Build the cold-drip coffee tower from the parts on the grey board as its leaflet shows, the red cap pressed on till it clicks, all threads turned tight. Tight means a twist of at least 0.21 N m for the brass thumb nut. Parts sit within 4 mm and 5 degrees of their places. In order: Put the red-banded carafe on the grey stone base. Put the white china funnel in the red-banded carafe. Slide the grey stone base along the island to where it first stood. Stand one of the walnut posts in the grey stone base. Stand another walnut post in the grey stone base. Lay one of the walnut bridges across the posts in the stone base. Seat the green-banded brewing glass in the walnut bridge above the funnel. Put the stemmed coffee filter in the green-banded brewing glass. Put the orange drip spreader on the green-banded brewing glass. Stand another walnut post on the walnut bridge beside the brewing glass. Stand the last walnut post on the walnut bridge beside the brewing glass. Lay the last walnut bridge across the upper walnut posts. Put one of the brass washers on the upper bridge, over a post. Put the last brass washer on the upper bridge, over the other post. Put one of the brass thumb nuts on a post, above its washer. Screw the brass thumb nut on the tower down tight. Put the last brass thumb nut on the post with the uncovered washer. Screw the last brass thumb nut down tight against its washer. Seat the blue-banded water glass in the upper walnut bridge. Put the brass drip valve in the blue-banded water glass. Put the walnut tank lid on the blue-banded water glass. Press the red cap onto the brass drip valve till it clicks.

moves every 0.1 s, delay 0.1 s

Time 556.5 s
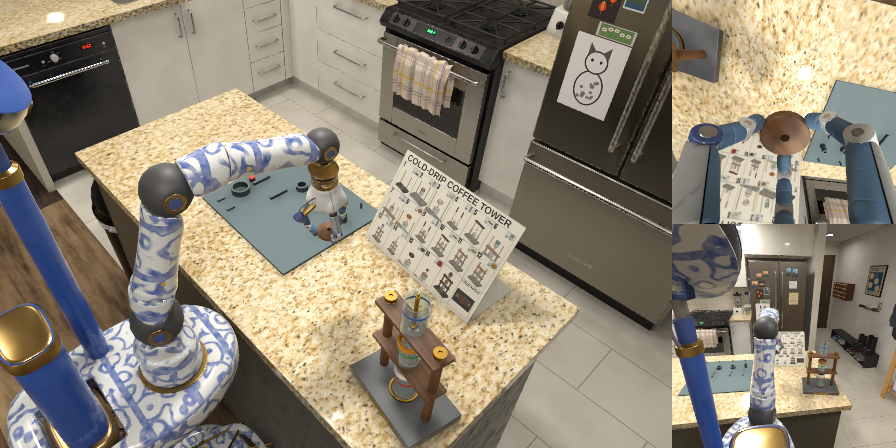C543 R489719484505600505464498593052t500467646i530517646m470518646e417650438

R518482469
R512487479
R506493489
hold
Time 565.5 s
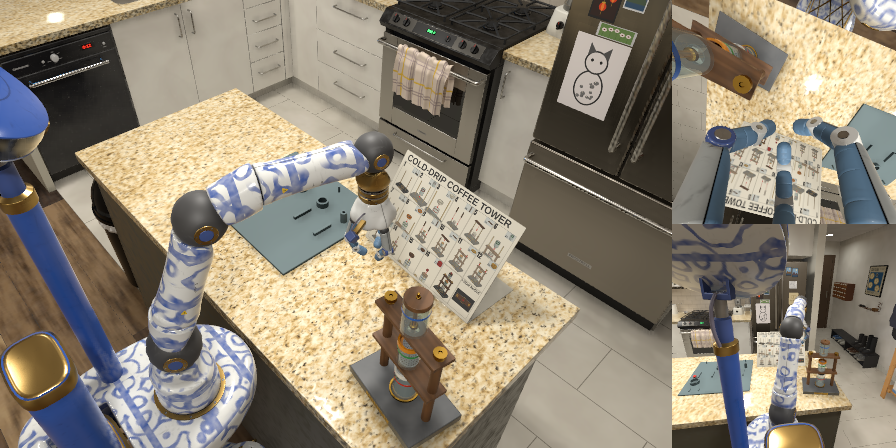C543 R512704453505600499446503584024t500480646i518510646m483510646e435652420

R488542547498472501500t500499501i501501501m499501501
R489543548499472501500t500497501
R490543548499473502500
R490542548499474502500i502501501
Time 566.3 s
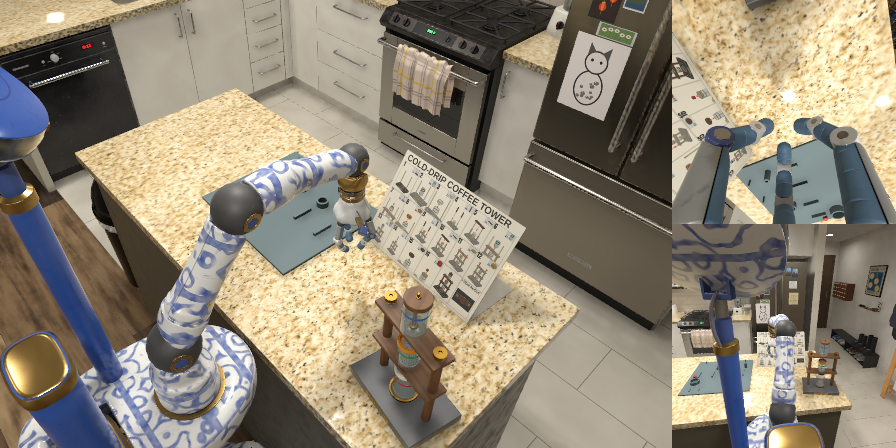C543 R504737491501600496404503528026t500478647i519511647m482511647e448660436

R490530540500488500500
R493522531501493500500
R496514520
R499506509
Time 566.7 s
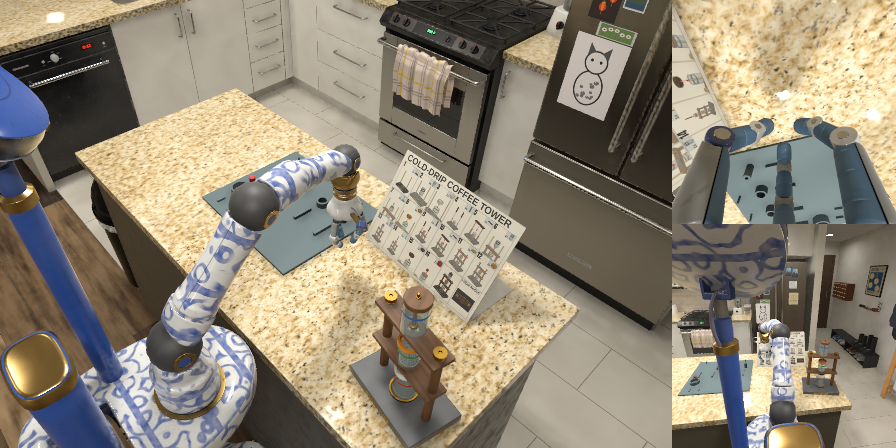C543 R500751509501600495400501509026t500478647i519511647m482511647e454668447

R500501503
R500500500
hold
hold
hold
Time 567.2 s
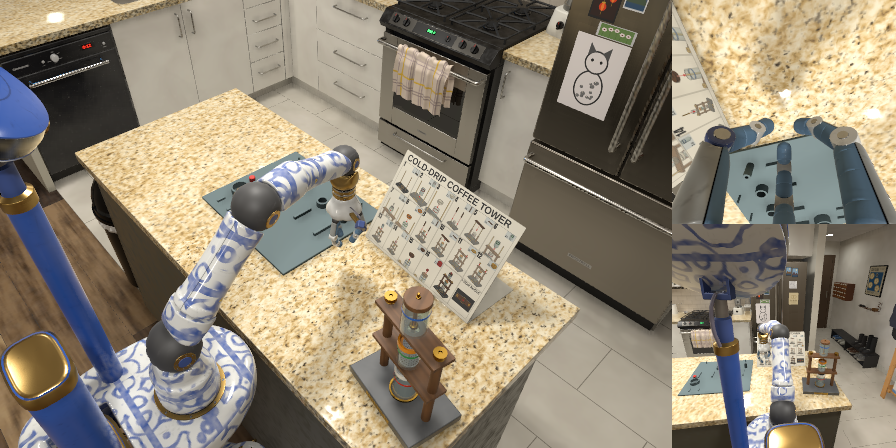C543 R499752510501600496400501509026t500478647i519511647m482511647e454670448

B500502500
B500506500
B500513500
B500519500
B500526501
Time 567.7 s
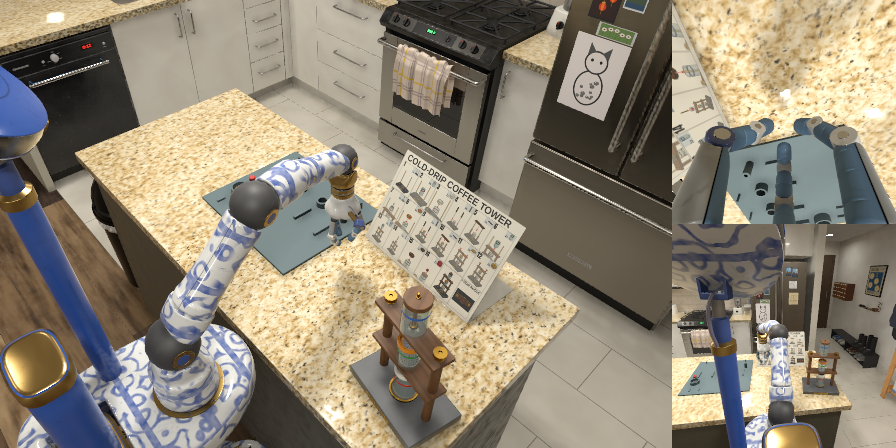C543 R498752512501600496400501510026t500478647i519511647m482511647e452669450

B500531501
B500537500
B500542500
B500546501
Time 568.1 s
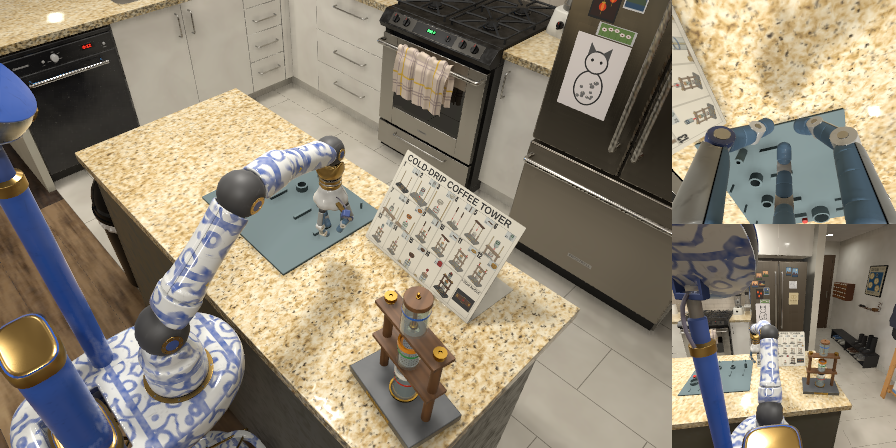C543 R489752522501600496400501509026t500478647i519511647m482511647e444669460

B500549501
B500553501
B500555501
B500556501
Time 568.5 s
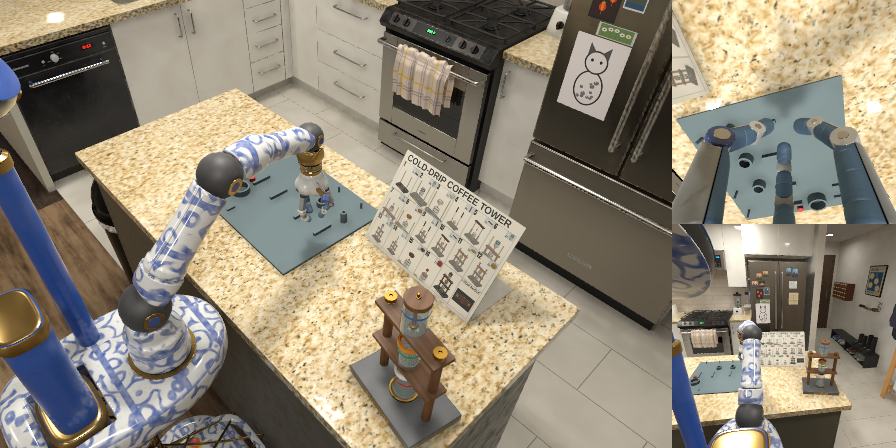C543 R476752538501600496400501509026t500478647i519511647m482511647e431669475

B499557501
B499557501
B500555501
B500553501
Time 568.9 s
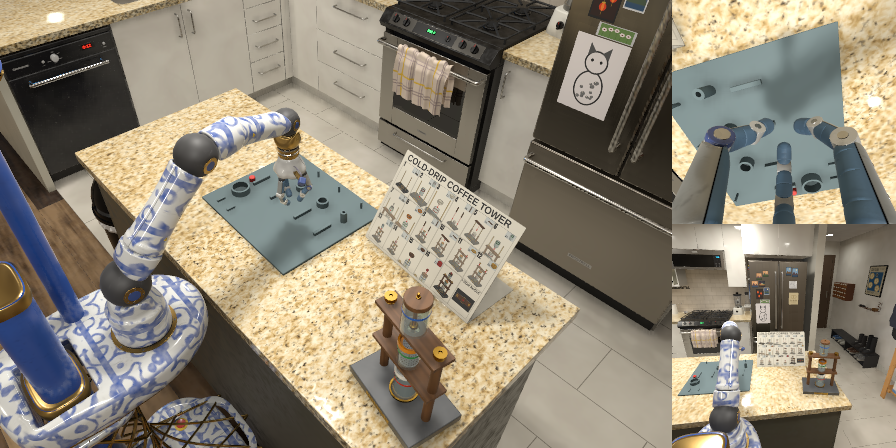C543 R460752556501600496400501509026t500478647i519511647m482511647e415669493

B500551501
B500548501
B500543501
B500538500
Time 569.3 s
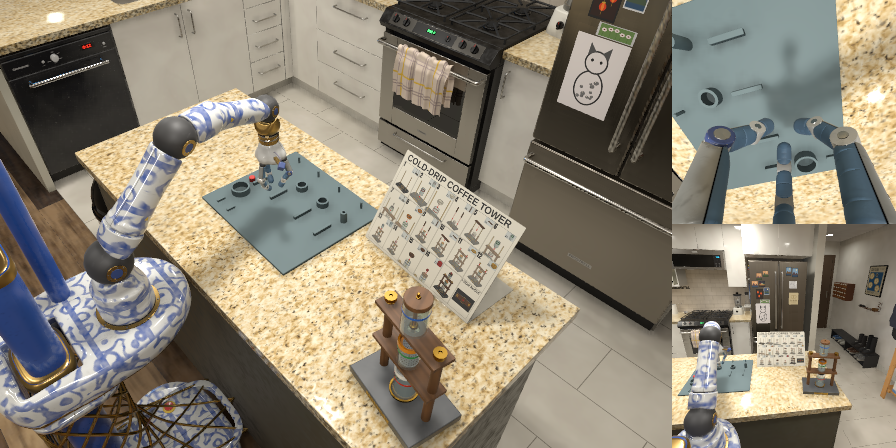C543 R445752573501600496400502509026t500478647i519511647m482511647e401669510

B500534500
B500528500
B500522501
B500515501
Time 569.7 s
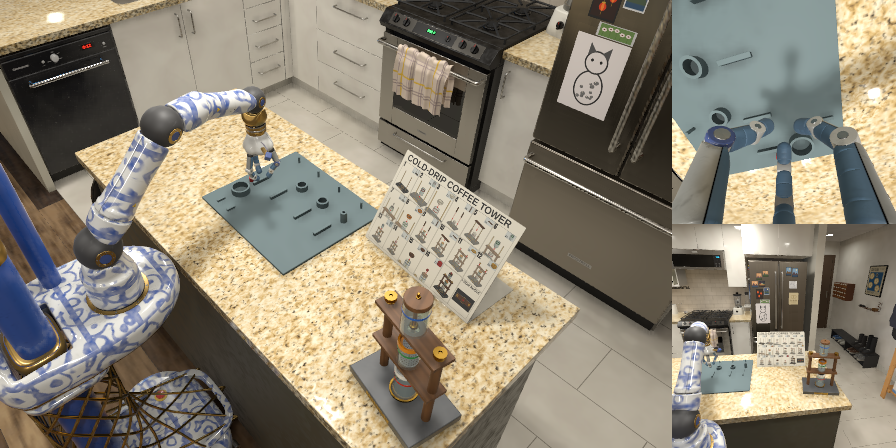C543 R436752584501600496400502509026t500478647i519511647m482511647e392669521

B500509500
hold
hold
hold
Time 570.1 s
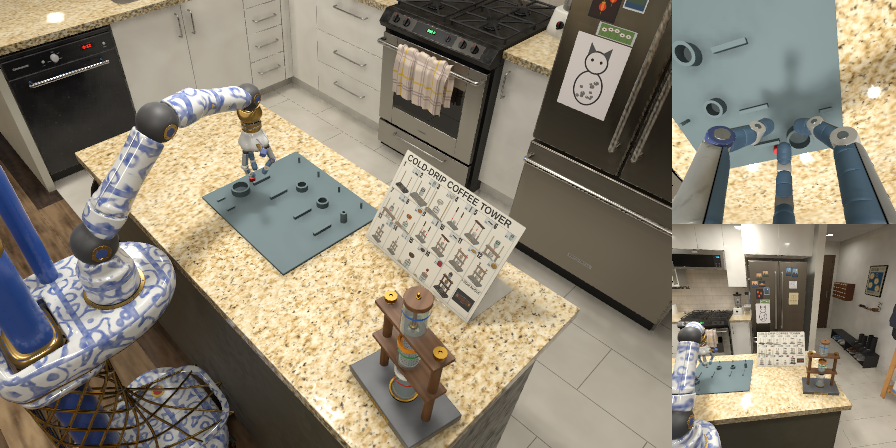C543 R433752587501600496400502508026t500478647i519511647m482511647e389669524

hold
R497504508500498500500
R495510516500496500500
R491517526499493501500
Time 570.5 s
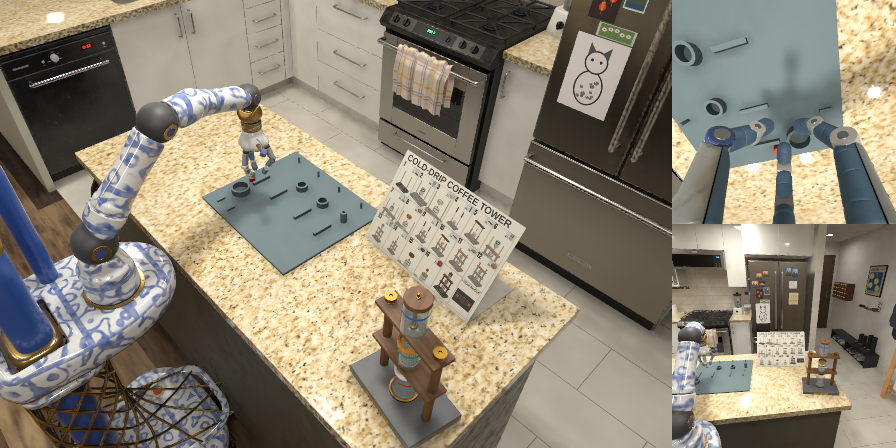C543 R433752588501600496400501507026t500478647i519511647m482511647e389670525

R488521534499489501500
R485526542499484501500
R484528545499482501500
R486526543499483502500
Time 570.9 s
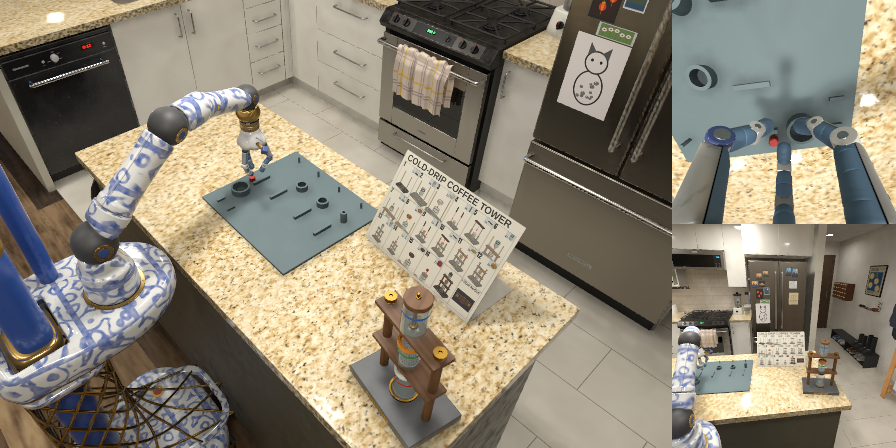C543 R428761601500600494400500492026t500478647i519511647m482511647e391680535

R488522537500486501500
R491517527501491500500
R494512517501494500500
R497506507
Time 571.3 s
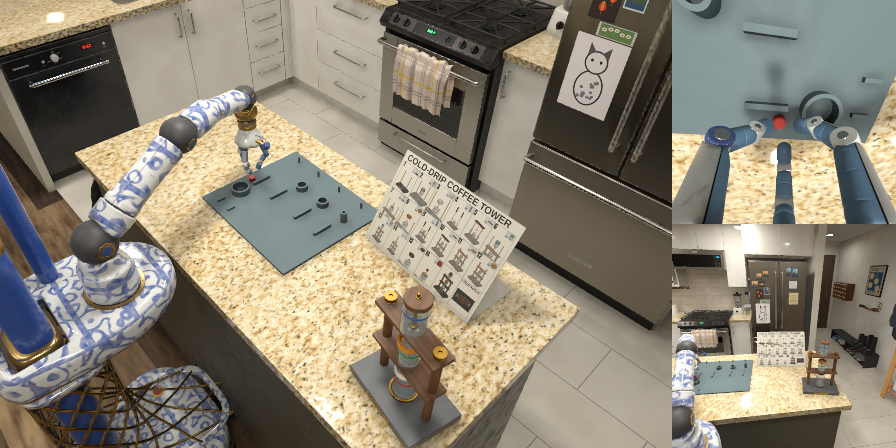C543 R423771617499600493404497472026t500478647i519511647m482511647e391695548

R499502502
hold
hold
hold
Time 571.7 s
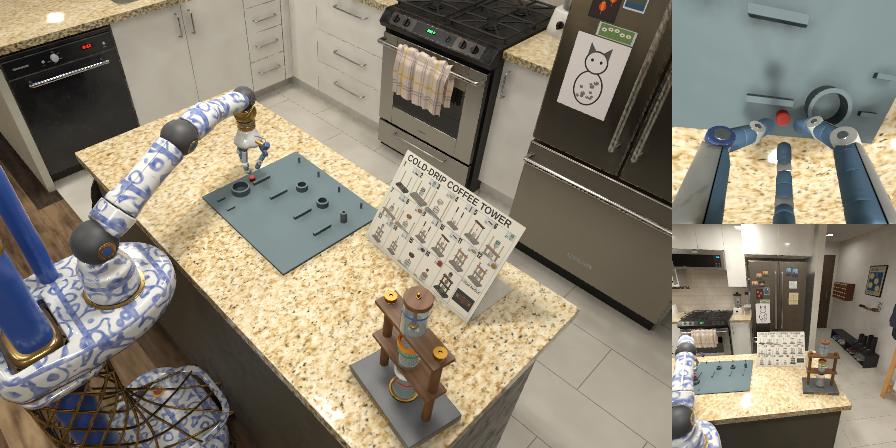C543 R423772619500600493405497470026t500478647i519511647m482511647e391697550

hold
hold
R501507500500503501500
R501514500500505502500
R500517500500505502500
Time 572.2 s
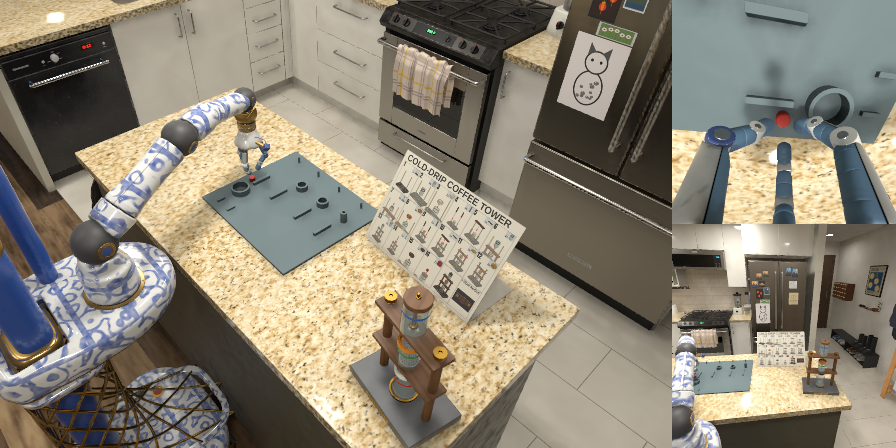C543 R423774619498600493404497472026t500478647i519511647m482511647e391698550

R500514500501504502500
R500508499
hold
hold
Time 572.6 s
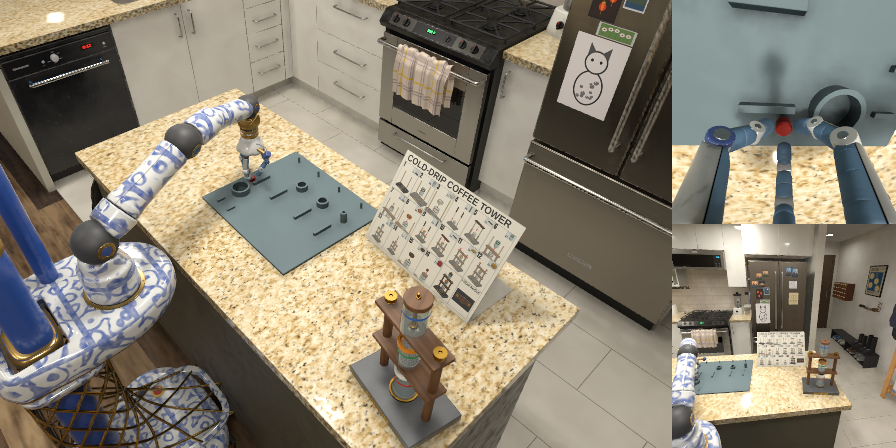C543 R423779619496600494403495477026t500478647i519511647m482511647e392701550

hold
R500500500
R500502500
R499505500
R499506500500500499500
R500505500
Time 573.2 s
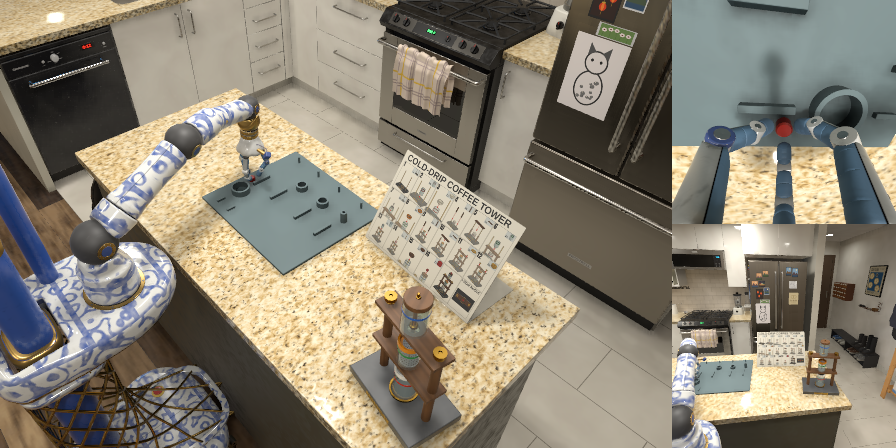C543 R423780619496600494403495476026t500478647i519511647m482511647e392701550

R500504500
R500505500
hold
R500501500
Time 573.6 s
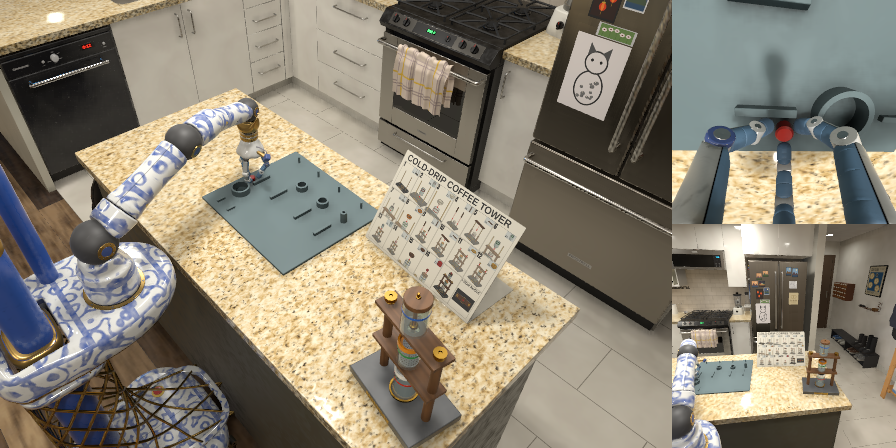C543 R423782619497600494403496476026t500478647i519511647m482511647e392701550

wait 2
Rt500505500i496498500m504497500
hold
Rt500505500i495497500m505497500
Rt500505500i495497500m505497500
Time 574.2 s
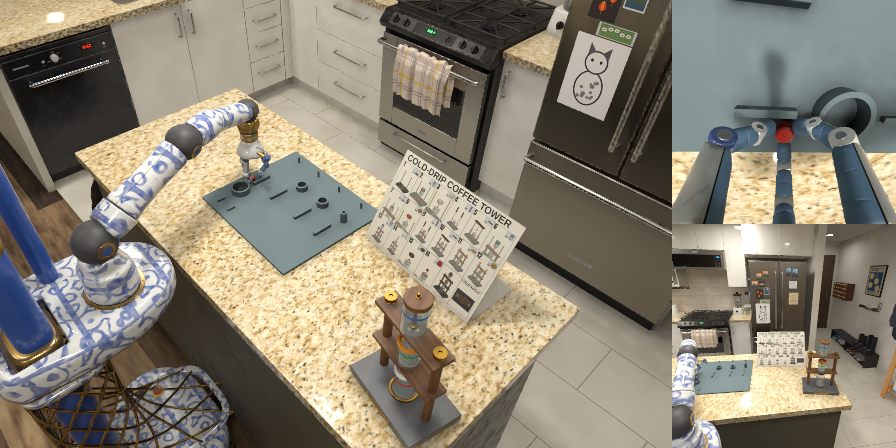C543 R423783619497600494403496476021t500482647i516510647m484509647e392701550

Rt500503499i495497498m505497498
Rt500510495i487493492m513493492
Rt500516491i480489486m520489486
Rt500517490i478488485m522488485
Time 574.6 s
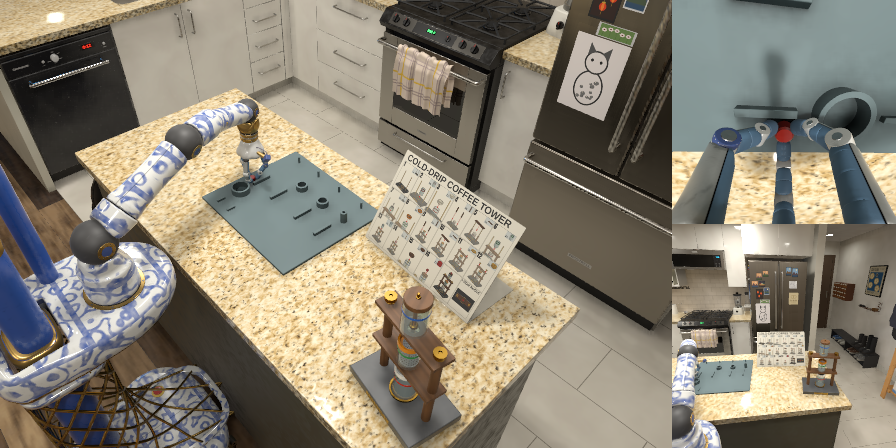C543 R423783619497600494403496476017t500484647i515508647m486508647e392701550

Rt500516491i479488487
Rm521489487
R500498500t500515492
R500491500i479489487
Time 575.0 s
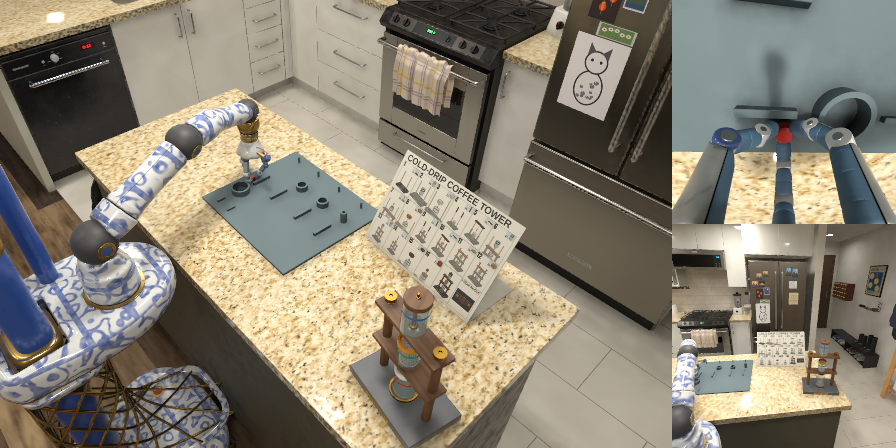C543 R423783619497600494403496476015t500485646i514508646m486508646e392701550

R500484499500501500500
R502480494500504500500
R504479486500508500500
R509474475500514499500
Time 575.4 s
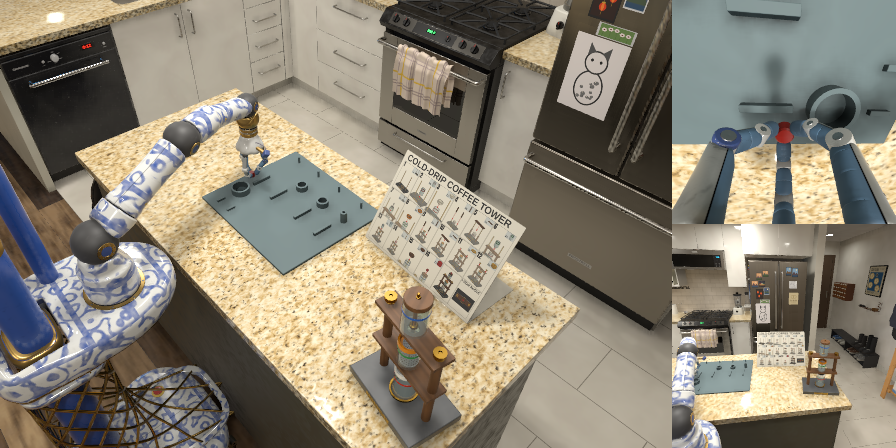C543 R423777618497600494402496479015t500485646i514508646m486508646e392698549

R512468465500520499500
R514463457500526499500
R516461453499530499500
R517460451499533498500
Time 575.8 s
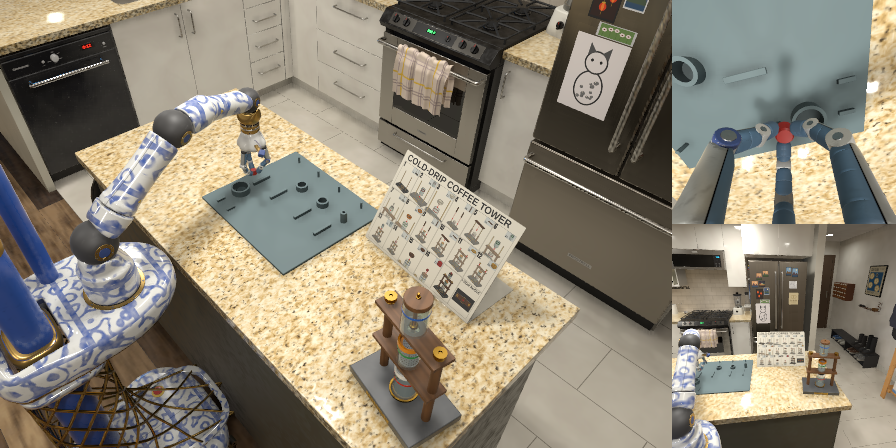C543 R428763602498600496401498512015t500485646i514508646m486508646e392683537

R517461451499535498500
R516461452500537499500
R516461452500538499500
R517461452500538499500
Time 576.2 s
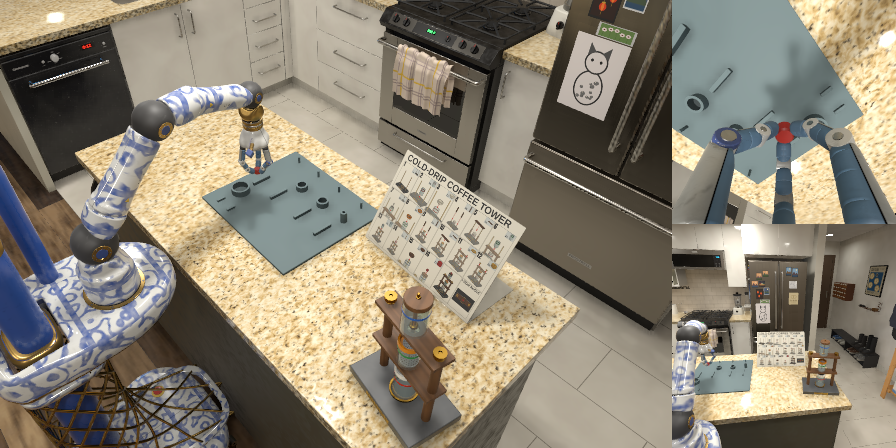C543 R434748585499600498415500553015t500485646i514508646m486508646e387668523

R517462452500539500500
R517463452500540500500
R517463451500539500500
R517464450501538500500
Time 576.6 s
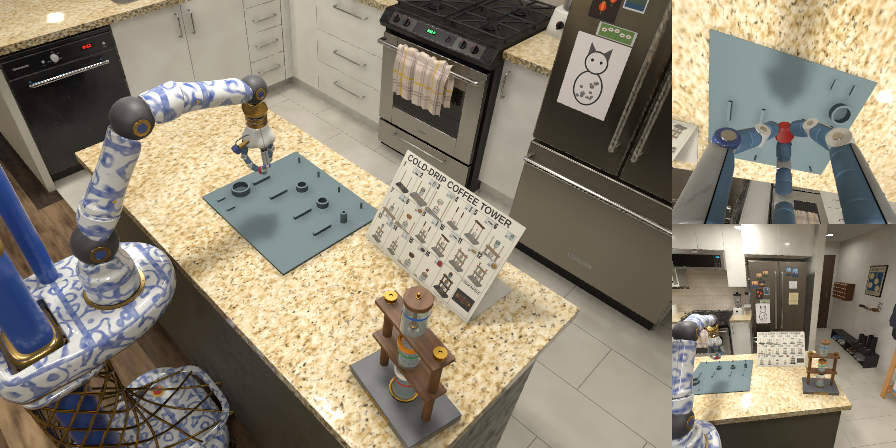C543 R440733564500600500457500590015t500485646i514508646m486508646e380659512

R518465450501537500500
R518465450501536500500
R518465450500533500500
R516466454500528500500
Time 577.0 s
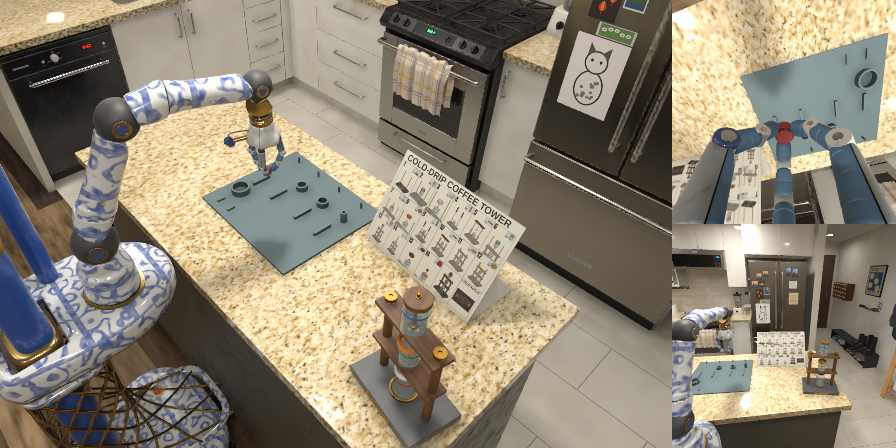C543 R447718543501600502510498599015t500485646i514508646m486508646e375655503

R514469461500522500500
R510475471500514500500
R506482481500508501500
R503491491500504501500
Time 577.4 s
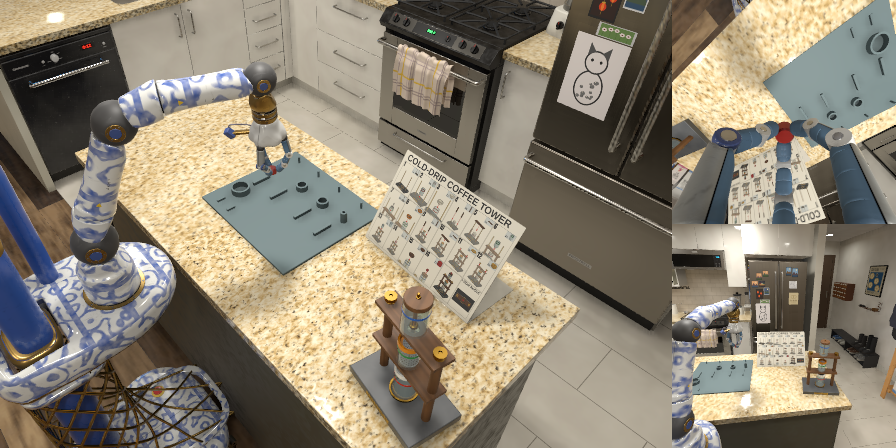C543 R453704526502600503543496590015t500485646i514508646m486508646e375654499

hold
hold
R500500500
hold
B500497500
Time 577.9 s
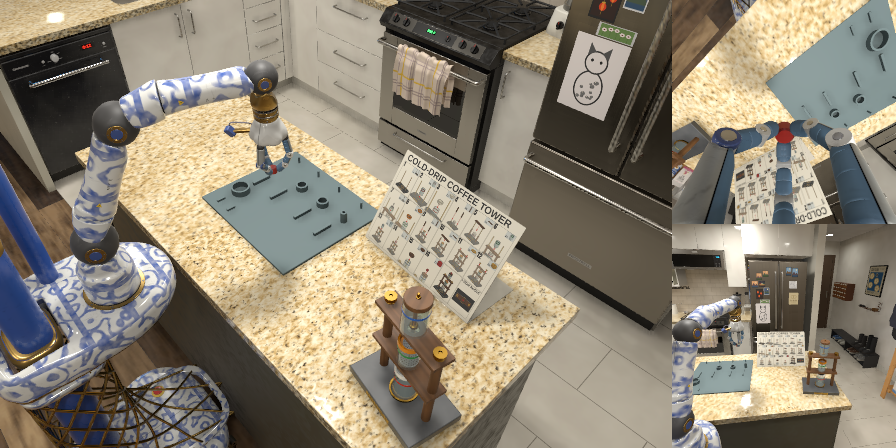C543 R453702524501600503545497589015t500485646i514508646m486508646e376654499

B500491500
B500484500
B500477500
B500470500
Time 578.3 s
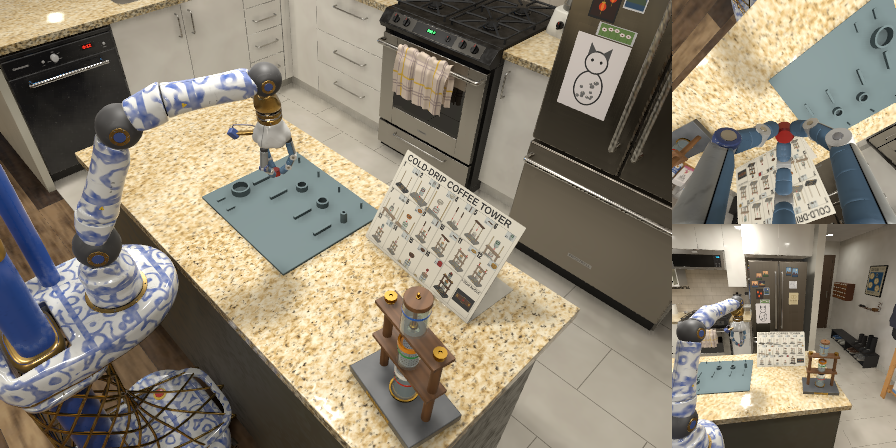C543 R455702522501600503545497589015t500485646i514508646m486508646e379654496

Ri479490487m522489486 B500464500
B500459499
B500454499
B500450500
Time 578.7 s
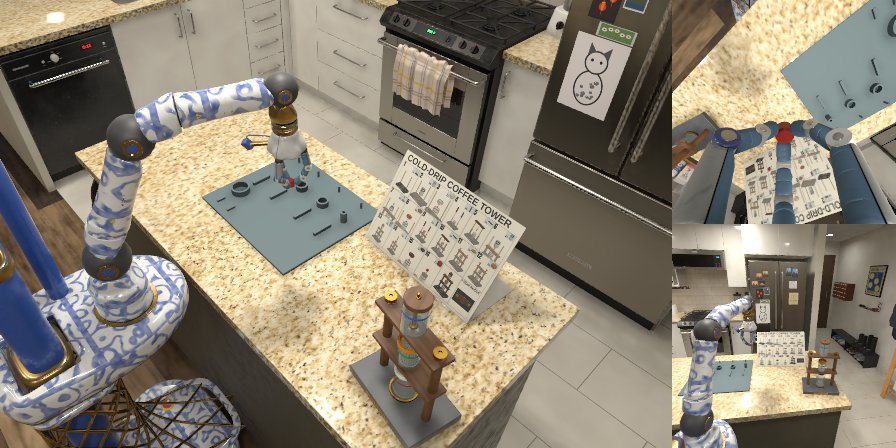C543 R467702509501600503545497589015t500485646i514508646m486508646e388654485

B500447500
B499444499
B499442499
B500440500
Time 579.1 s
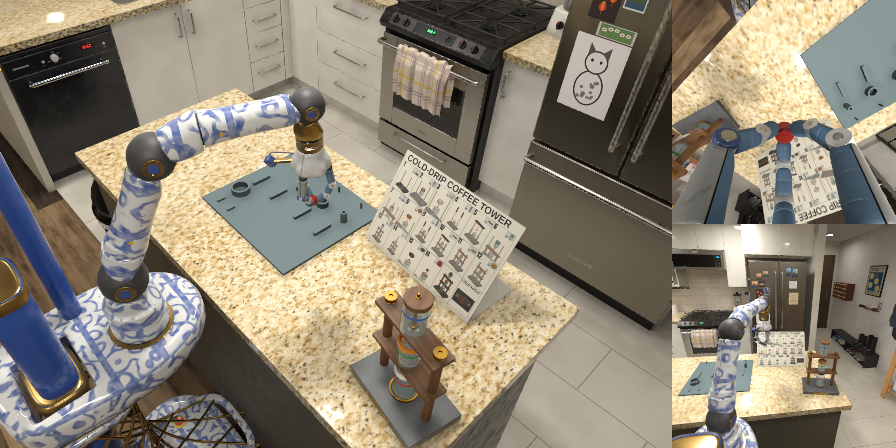C543 R481702492501600503545497589015t500485646i514508646m486508646e402654469

B500440500
B500441499
B500443499
B500445500
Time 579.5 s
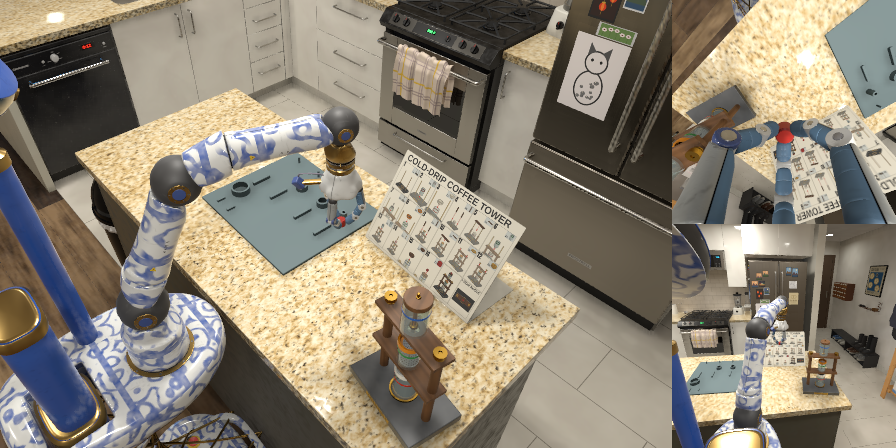C543 R498702472501600503545497589015t500485646i514508646m486508646e419654450

B500448500
B500451500
B500456499
B500461499
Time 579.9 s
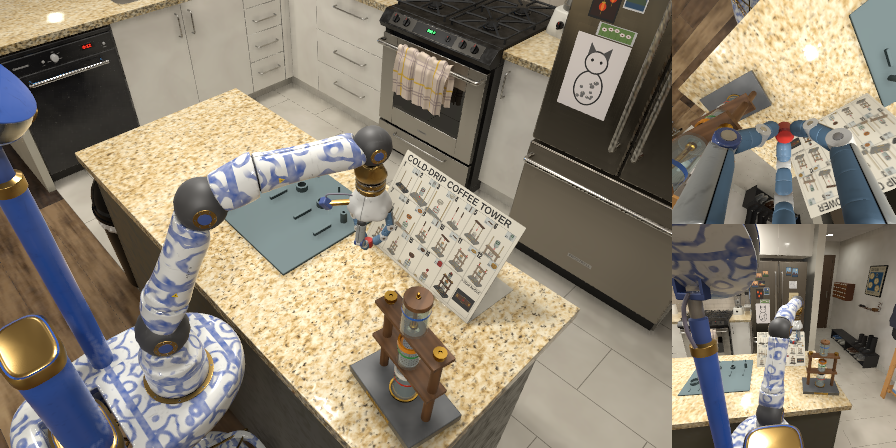C543 R512702456501600503545497589015t500485646i514508646m486508646e433654433

B500467500
B499473500
B499480500
B500487500
